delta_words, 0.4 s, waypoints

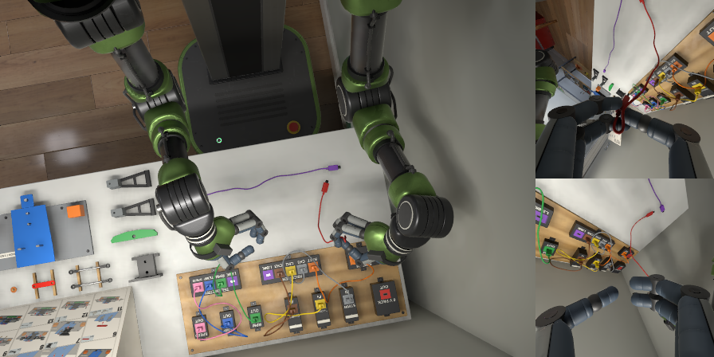R -19 1146 -45, 69 71 -11, 45 -31 83, 14, tips 0 -16 130, 12 14 130, -12 14 130. L 145 1154 -38, -71 71 4, 42 46 -78, 0, tips 0 4 127, 12 -11 134, -12 1 127. Base. Camera 1401, 0 100 8, 100 0 0

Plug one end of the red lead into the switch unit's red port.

R right 0 tipaway 0 open 1t500500500i500500500m500500500 L right 90 down 31 away 25 tipaway 3 tipright 15t500483486i500523484m500508494 B500501500
